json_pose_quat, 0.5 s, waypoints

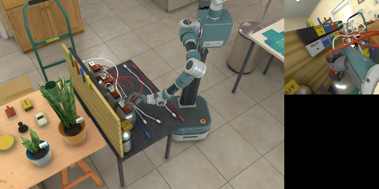R 429 -573 942, 49 -81 -32, -75 -58 33, 1, tips 18 36 125, 28 51 126, 4 54 127, -10 43 56, -22 42 50. Base. Camera 1501 -564 2334, -64 5 -77, 7 100 1
{"arm": {"position": [0.429, -0.573, 0.942], "rotation": [0.373, 0.766, -0.270, 0.449], "gripper": 0.001, "thumb": [0.018, 0.036, 0.125], "index": [0.028, 0.051, 0.126], "middle": [0.004, 0.054, 0.127], "ring": [-0.010, 0.043, 0.056], "little": [-0.022, 0.042, 0.050]}, "base": [0.000, 0.000, 0.000]}

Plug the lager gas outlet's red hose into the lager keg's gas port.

{"arm": {"position": [0.429, -0.574, 0.941], "rotation": [0.374, 0.765, -0.270, 0.450], "gripper": 0.027, "thumb": [0.014, 0.026, 0.124], "index": [0.024, 0.068, 0.126], "middle": [0.006, 0.066, 0.125], "ring": [-0.010, 0.040, 0.063], "little": [-0.021, 0.039, 0.058]}}
